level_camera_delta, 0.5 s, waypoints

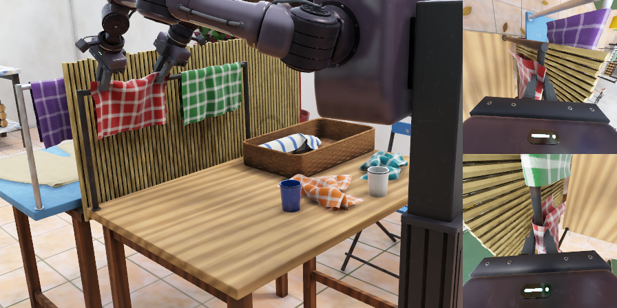R -232 231 1577, -53 82 20, 58 52 -63, 17. L -370 226 1450, -36 84 40, -57 -54 62, 14. Camera 583, -2 29 96, 100 5 0

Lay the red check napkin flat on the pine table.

R499495501501500501496 L501498499500500500492
